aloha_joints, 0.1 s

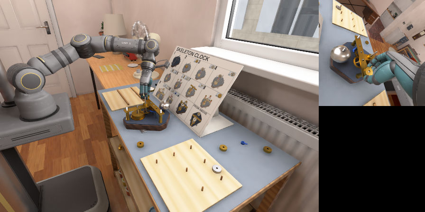R joints -23 67 -73 63 26 94 102, 495 -176 93, 0 -1 -100, -74 -67 1, 21, tips 11 21 105, 20 56 105, 5 54 105. Torso joints 450. Base. Camera 222 -797 428, 42 76 -50, 88 -48 1
[-0.399, 1.173, -1.282, 1.108, 0.450, 1.643, 1.773, 0.26, 0.011, 0.021, 0.105, 0.020, 0.056, 0.105, 0.005, 0.054, 0.105, 0.450, 0.000, 0.000, 0.000]

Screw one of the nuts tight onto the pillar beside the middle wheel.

[-0.538, 1.094, -1.288, 1.322, 0.381, 1.383, 1.525, 0.31, 0.011, 0.019, 0.105, 0.020, 0.058, 0.105, 0.005, 0.057, 0.105, 0.450, 0.000, 0.000, 0.000]
